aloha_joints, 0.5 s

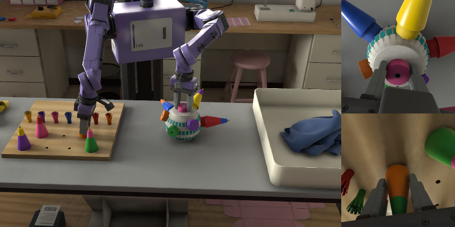R joints 134 -3 -17 89 19 -58 114, 532 -376 60, -8 -18 -98, 93 -37 -1, 39. L joints 107 1 69 51 84 102 -29, 603 -1 132, 1 -1 -100, 68 73 0, 40. Torso joints 627. Base. Camera 1866 -440 940, -81 25 -53, 29 96 0
[1.861, 0.016, 1.207, 0.892, 1.466, 1.786, -0.500, 0.43, 2.342, -0.049, -0.300, 1.550, 0.340, -1.020, 1.991, 0.41, 0.627, 0.000, 0.000, 0.000]

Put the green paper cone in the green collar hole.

[1.854, 0.013, 1.206, 0.889, 1.465, 1.781, -0.500, 0.34, 2.532, 0.092, -0.221, 1.599, 0.445, -1.099, 1.910, 0.39, 0.626, 0.000, 0.000, 0.000]
